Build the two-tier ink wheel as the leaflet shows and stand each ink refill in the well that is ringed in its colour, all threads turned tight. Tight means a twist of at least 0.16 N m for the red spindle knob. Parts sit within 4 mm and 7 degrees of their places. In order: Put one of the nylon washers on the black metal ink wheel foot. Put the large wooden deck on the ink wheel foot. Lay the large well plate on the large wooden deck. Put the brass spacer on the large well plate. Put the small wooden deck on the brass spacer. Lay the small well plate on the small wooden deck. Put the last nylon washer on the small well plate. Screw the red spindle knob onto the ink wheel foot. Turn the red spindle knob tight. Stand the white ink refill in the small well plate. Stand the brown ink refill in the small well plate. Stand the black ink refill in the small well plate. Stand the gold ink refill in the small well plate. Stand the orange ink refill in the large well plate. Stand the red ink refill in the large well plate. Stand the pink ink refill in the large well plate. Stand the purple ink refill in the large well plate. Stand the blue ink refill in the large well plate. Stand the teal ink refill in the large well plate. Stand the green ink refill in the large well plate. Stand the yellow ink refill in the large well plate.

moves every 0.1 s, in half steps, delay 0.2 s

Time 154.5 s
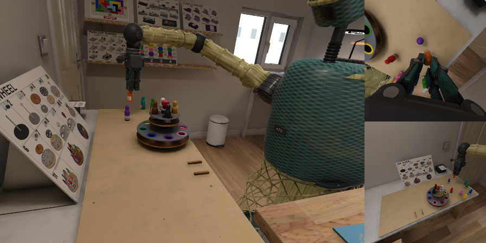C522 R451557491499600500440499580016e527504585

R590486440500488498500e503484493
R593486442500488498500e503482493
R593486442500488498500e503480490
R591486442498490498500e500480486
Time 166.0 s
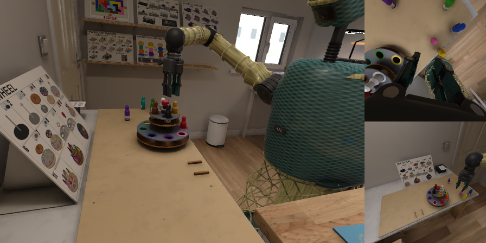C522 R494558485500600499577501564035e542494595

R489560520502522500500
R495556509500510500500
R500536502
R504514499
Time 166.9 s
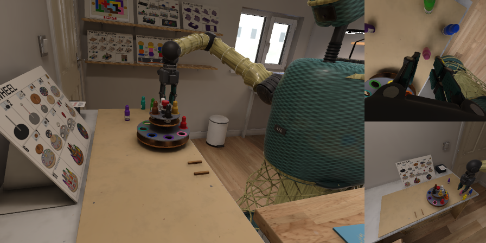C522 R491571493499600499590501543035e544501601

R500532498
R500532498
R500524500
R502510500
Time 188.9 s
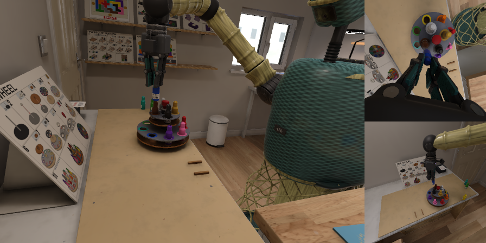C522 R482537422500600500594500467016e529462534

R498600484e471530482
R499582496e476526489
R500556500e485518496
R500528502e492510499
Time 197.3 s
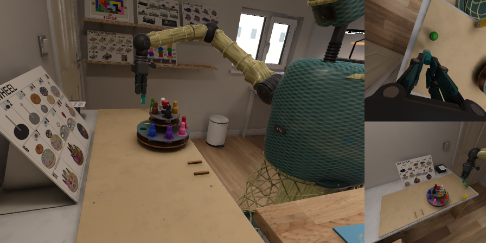C522 R455566511499600500543500410016e543487591

R519482396e474466435
R519482396e474466431
R518482398e476470431
R517480394e475470427
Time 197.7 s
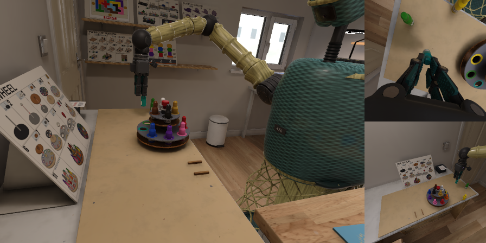C522 R459562488499600500543500409016e537478577

R519482394500500500500e477472425
R519482396e479474424
R517482396e481476424
R517482396e483478422
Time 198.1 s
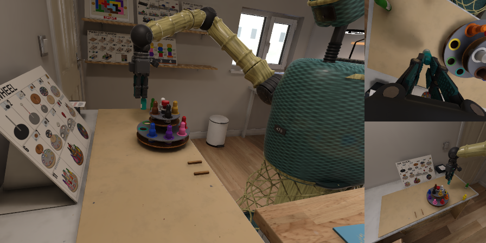C522 R463558466499600500543501410016e532471561

R519482396e485482421
R518486400e487486423
R516506417e484494434
R511526438
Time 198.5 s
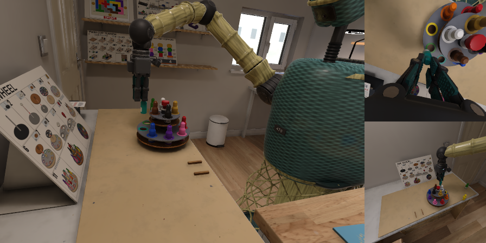C522 R467555444499600501543501410016e528466543

R505540465
R502540488
R502524498
hold
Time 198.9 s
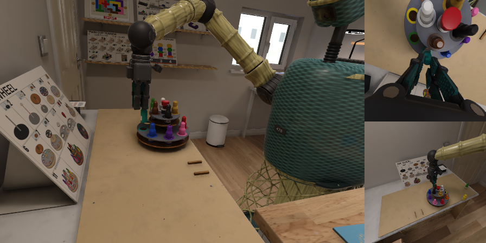C522 R470559430499600501543501410016e525466531

R500500500
hold
hold
hold
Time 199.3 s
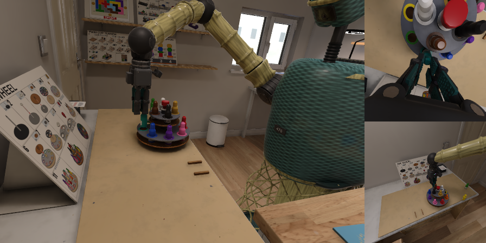C522 R470562429499600500543500410016e524467530

hold
hold
R500500502
hold
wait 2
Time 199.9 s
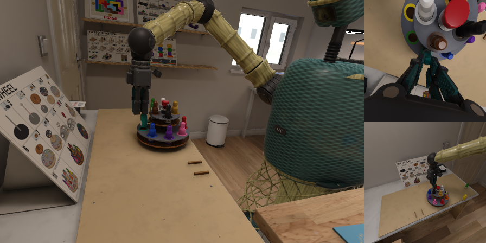C522 R470562430499600500543500410016e524467530

R500510498500498500500
R500522498
R500530500e488514502
R500530500
R500528500
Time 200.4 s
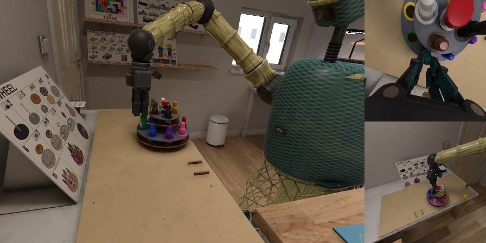C522 R470565430499600500544500410016e524468530

R500524500
R502516500
hold
hold
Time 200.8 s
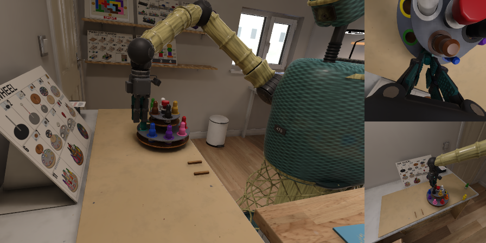C522 R469571430499600500543500410016e522470530

hold
hold
R500500500500500500515
hold
hold
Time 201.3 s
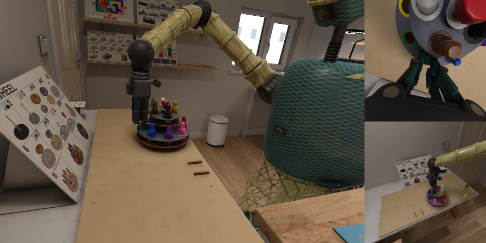C522 R470572430499600500543500410016e522470530

hold
R500486500
R500462500
R501434508500502500500e519482518
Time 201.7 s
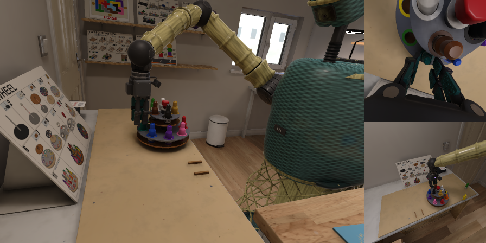C522 R470572430499600500543500410031e522470530

R501414522500506500500e529476532
R499418547500512500504e535474545
R498442573500518500500e535480562
R499472591500524500500e533490574
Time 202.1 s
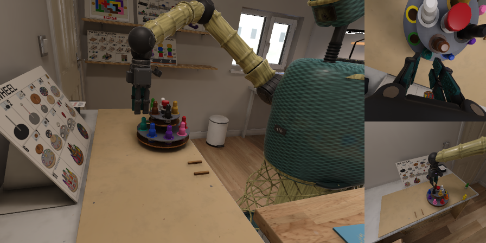C522 R469559432499600500542500409031e526466533

R497496604500526500500e532500580
R497510606500526500500e532506578
R499514607502526498500e532508578
R499514607502528498500e533510576
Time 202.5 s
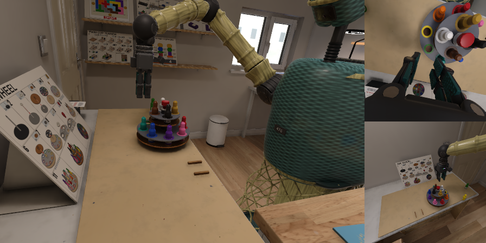C522 R469552451498600499526499404035e533464549

R499514607502528500500e535514574
R498514609502528500500e537516573
R498512609502526500500e537518573
R497512606502526500500e538520569
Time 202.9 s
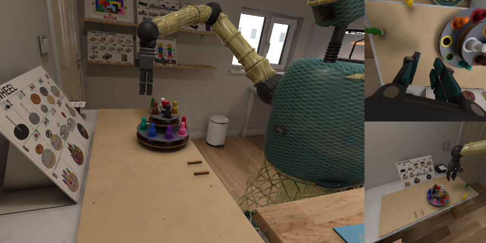C522 R468555474499600499506499400035e540467566

R497514606502528500500e540522567
R499514607502528500500e540526565
R497512607502526500500e540528565
R498522595502524500500e532528554
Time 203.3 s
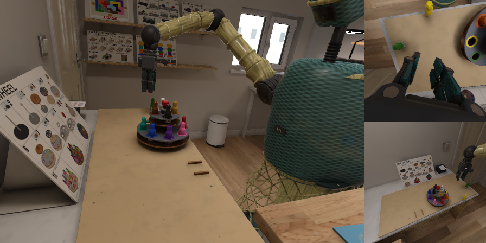C522 R467558497499600499486499401035e549471582

R498538573502520500500e520526540
R499548547502512500500e508524525
R499548522e497516510
R501536506502502500500e492510503
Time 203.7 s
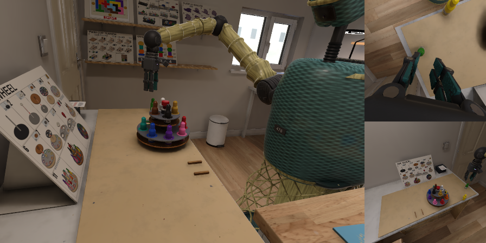C522 R467563517499600499469499405035e556478595

R500516500e494504499
hold
R502498500
hold
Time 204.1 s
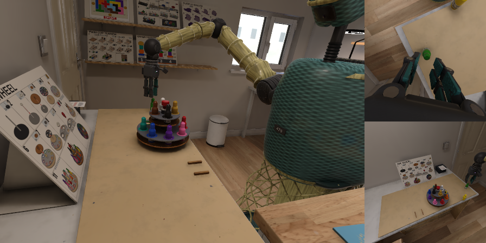C522 R466571521499600500466500406035e555481597

R502508498
R500522498
R500532498
R500532500
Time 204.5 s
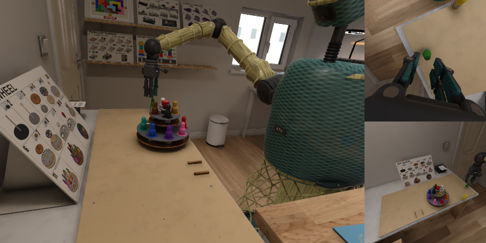C522 R467571521499600500466500406035e555481597

R502522500
R502510500
hold
hold
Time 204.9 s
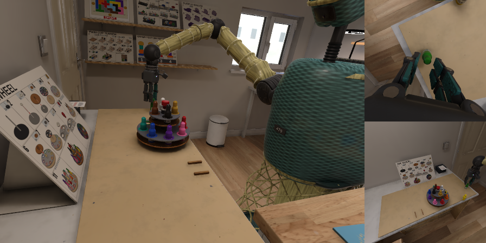C522 R466578521499600500466500406035e553482596

R502500500500500500474
hold
R500500498
hold
hold
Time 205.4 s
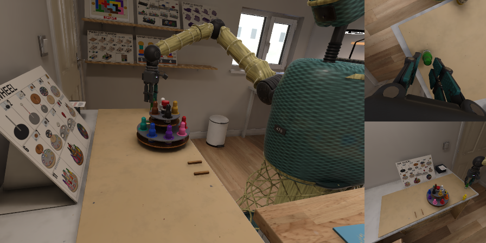C522 R467578521499600500466500406023e553482596

hold
R502498500500500502493
hold
hold
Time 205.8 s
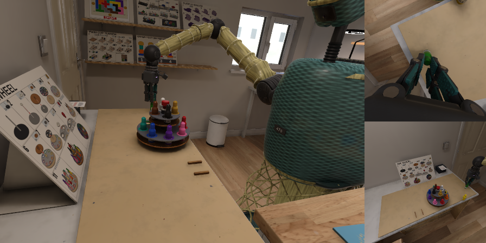C522 R466578521499600500466500406016e553482596

hold
R500500498
hold
R501486496e503502504
R501464494e506496501
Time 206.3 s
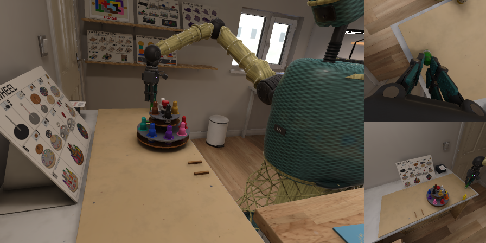C522 R466578521499600500466500406016e553482596

R503446475e504480487
R504440447e493464465
R505450421e480456446
R504464402e472456435
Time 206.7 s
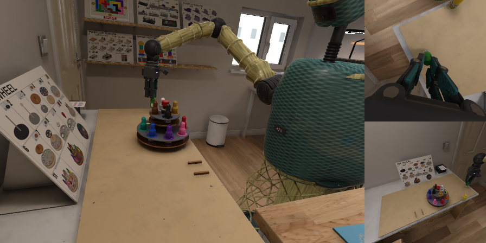C522 R467570517498600500466499406016e554480595

R505474396e467460428
R505478394e467464428
R505478394e469468426
R507476396e471470425
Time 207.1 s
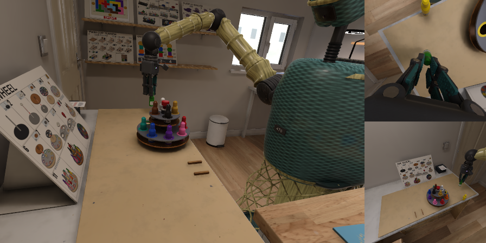C522 R468563497499600501466500406016e549471582

R507476394e473472423
R505476394e472474421
R505478394e474476419
R505476394e478478418
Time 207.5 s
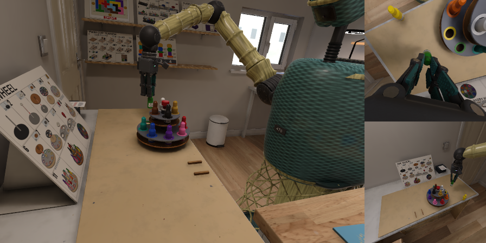C522 R469558474499600501466500406016e543463565

R505490406e477488426
R505510422e477496439
R503532449498500498500
R501542478
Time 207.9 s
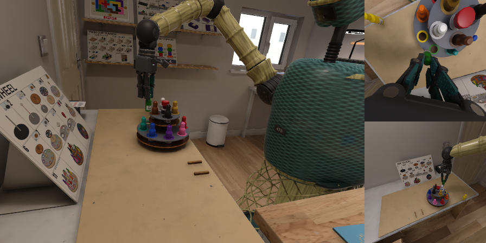C522 R471555453499600501466500406016e538459547

R501534494
R500516500
hold
hold
